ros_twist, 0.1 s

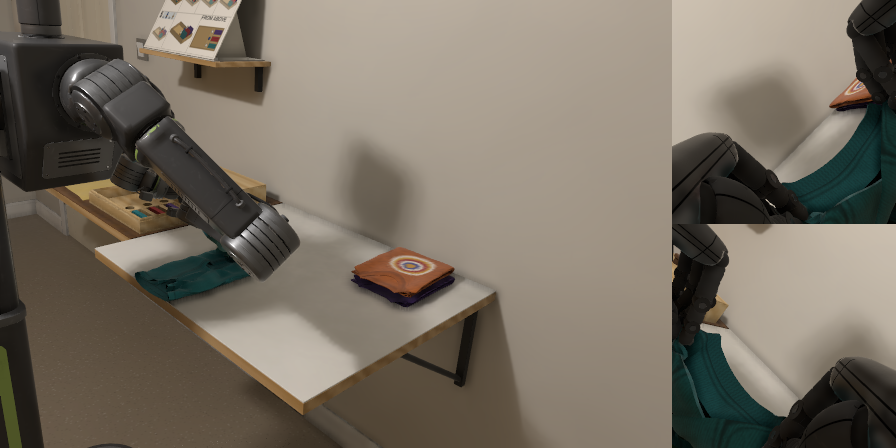R 397 -66 897, 37 23 -90, 85 31 43, 0, tips 10 44 101, 17 32 102, 1 48 109, -11 38 102, -23 40 92. L 403 60 897, 37 -23 -90, -84 32 -43, 0, tips 13 -39 103, 19 -46 107, 3 -39 104, -11 -38 102, -23 -40 91. Base. Camera -318 -1037 1385, 69 63 -35, 69 -72 7

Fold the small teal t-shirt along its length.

right_twist: {linear: {x: -0.141, y: 0.013, z: -0.050}, angular: {x: 0.10, y: -0.37, z: -0.04}}
right_gripper: {position: 0.000}
right_thumb: {thumb_x: 0.000, thumb_y: 0.000, thumb_z: 0.000}
right_index: {index_x: 0.000, index_y: 0.000, index_z: 0.000}
right_middle: {middle_x: 0.000, middle_y: 0.000, middle_z: 0.000}
right_ring: {ring_x: 0.000, ring_y: 0.000, ring_z: 0.000}
right_little: {little_x: 0.000, little_y: 0.000, little_z: 0.000}
left_twist: {linear: {x: -0.136, y: 0.011, z: -0.039}, angular: {x: -0.13, y: -0.45, z: 0.09}}
left_gripper: {position: 0.000}
left_thumb: {thumb_x: 0.000, thumb_y: 0.000, thumb_z: 0.000}
left_index: {index_x: 0.000, index_y: 0.000, index_z: 0.000}
left_middle: {middle_x: 0.000, middle_y: 0.000, middle_z: 0.000}
left_ring: {ring_x: 0.000, ring_y: 0.000, ring_z: 0.000}
left_little: {little_x: 0.000, little_y: 0.000, little_z: 0.000}
cmd_vel: {linear: {x: 0.000, y: 0.000}, angular: {z: 0.00}}
